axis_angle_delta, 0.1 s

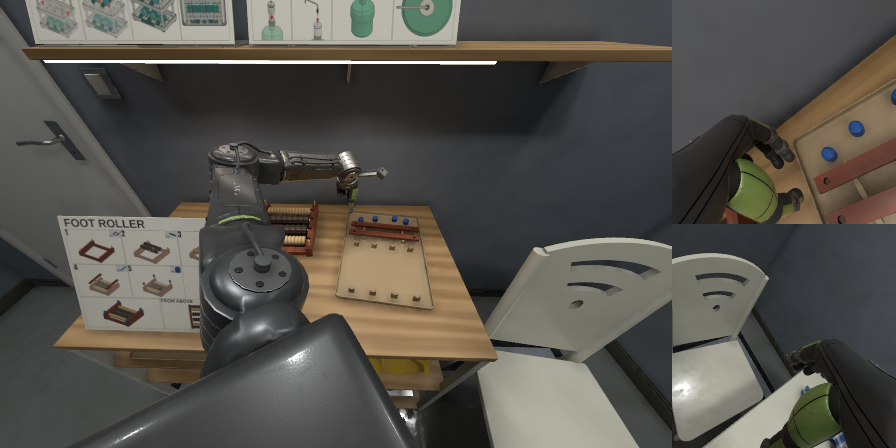R 455 -187 381, 0 0 -100, 100 0 0, 96, tips 15 -12 123, 21 106 124, 4 106 125, -13 107 122, -28 104 102. L 415 626 98, -4 -9 -100, -53 -84 10, 30, tips 15 -24 124, 23 -69 126, 6 -69 126, -10 -40 66, -22 -39 59. Base. Head 62 42. Camera 60 76 601, 35 65 -67, 88 -47 0

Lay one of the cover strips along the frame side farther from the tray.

right position: 0.0 0.0 0.0; rotation: 0.95 -0.29 0.07 0.1
left position: 4.3 -3.5 -0.1; rotation: 0.74 -0.39 -0.55 2.6; gripper: 3.0; thumb: 0.0 0.1 0.0; index: 0.0 0.0 0.0; middle: 0.0 0.0 0.0; ring: 0.0 0.0 0.0; little: 0.0 0.0 0.0
base: 0.0 0.0 0.0
